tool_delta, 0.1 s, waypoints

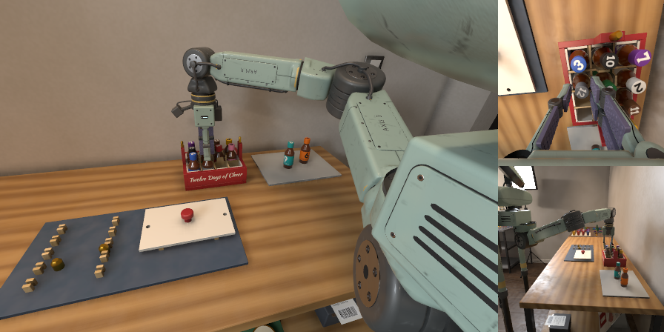R -116 307 615, 0 100 0, -17 0 99, 30. Base. Camera 418, 2 50 87, 100 -3 0

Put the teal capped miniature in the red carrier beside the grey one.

R463508447501500500500 B500500500
